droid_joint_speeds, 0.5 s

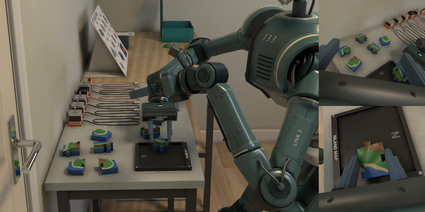R joints 59 45 -79 107 -85 47 -41, 411 -36 34, 0 72 -70, 100 -1 -1, 44. L joints 27 37 -14 139 -129 72 7, 448 117 248, 70 -60 -39, -68 -73 -10, 110. Torso joints 353. Base. Camera 477 1352 673, -4 -93 -35, -100 4 0

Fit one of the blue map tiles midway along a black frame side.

[-0.02, 0.00, 0.00, -0.02, 0.01, -0.01, -0.04, 0.46, 0.00, 0.00, 0.00, 0.00, 0.00, 0.00, 0.00, 0.00, 0.000, 0.000, 0.000, 0.000]
